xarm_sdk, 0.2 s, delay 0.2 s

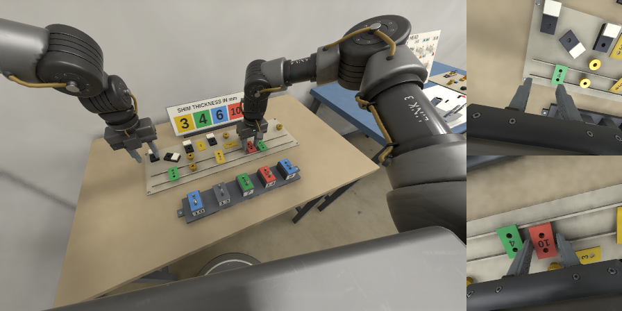R 561 -161 878, 0 0 -100, -21 98 0, 42. L 482 202 980, 0 0 -100, 23 -97 0, 42. Base. Head -10 50. Camera 126 -13 1363, 63 -11 -77, -17 -99 0
right.set_servo_cartesian([561.4, -161.5, 878.3, 179.8, -0.1, -167.7])
right.set_gripper_position(325)
left.set_servo_cartesian([482.2, 201.6, 980.0, 179.8, 0.1, 13.2])
left.set_gripper_position(324)
base.move(0.0, 0.0, 0.0)
head.move(-9.9, 50.5)

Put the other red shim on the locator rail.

right.set_servo_cartesian([561.1, -161.4, 881.1, 179.8, -0.1, -167.7])
right.set_gripper_position(183)
left.set_servo_cartesian([482.1, 201.6, 980.0, 179.8, 0.1, 13.2])
head.move(-10.1, 50.5)
